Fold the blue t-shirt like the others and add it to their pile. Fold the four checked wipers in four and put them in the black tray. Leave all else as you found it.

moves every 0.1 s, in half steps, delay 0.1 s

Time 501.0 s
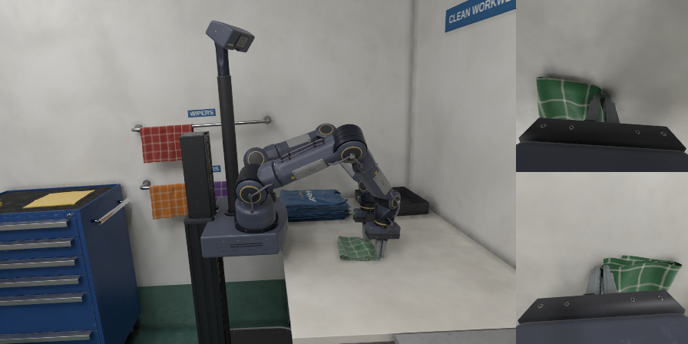C512 R602655547493599509400493498005e564540507 L601655582493599492600507493007e573552643

L494504501
hold
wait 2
R489482499500502500500 L494482501
R483462498500506500500 L490462502500498500500
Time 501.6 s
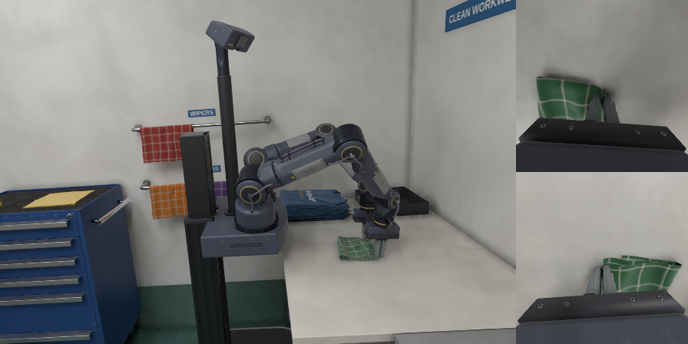C512 R602655547493599509400493498005e564540507 L601655582493599492600507493007e573551643

R482452501500506500495 L488450501500496500500
R480452501500506500500 L488452501500496500495
R478456502500504498500 L485456500501496498500
R475456500499500494500 L480456501501496496500
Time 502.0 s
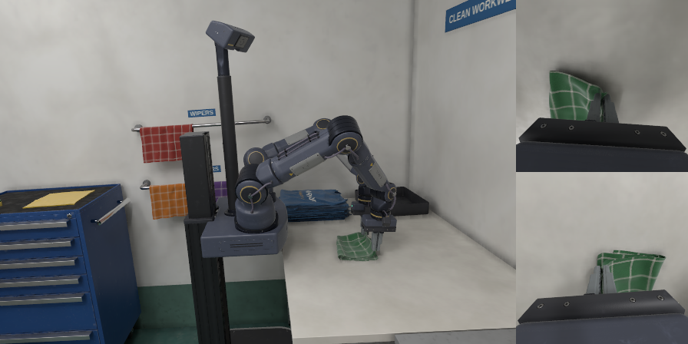C512 R598645547493599509400493503003e558530506 L599645582493599491600507495006e570543645

R471460501499498494500 L472458503500498494500
R469462502499500494500 L468460502499498494500
R467464500500500494500 L463464501500498494500
R467466500500500494500 L461466502
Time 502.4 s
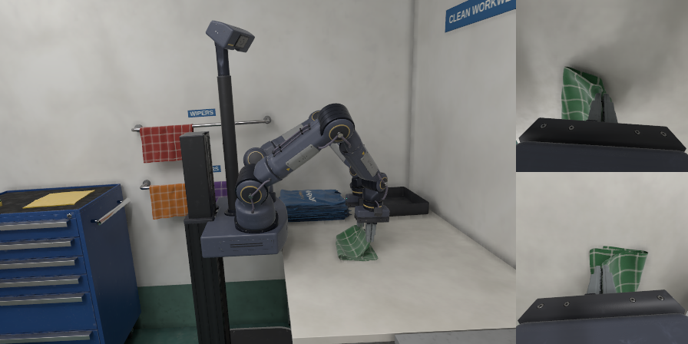C512 R592636547498600508400498502002e551521505 L593636583498600491600502497003e565533646

R477478500 L472480503500500498500
L488492503
L498500500500500500500
hold
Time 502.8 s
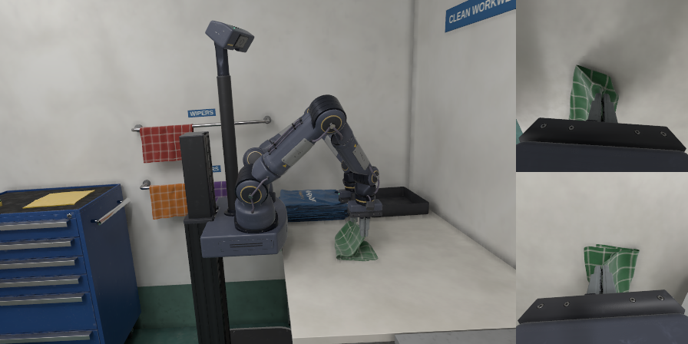C512 R588633547500600509400500502003e548518505 L589633583499600491600501498003e563530647

hold
hold
hold
R490476501500500498500 L490476501500500498500
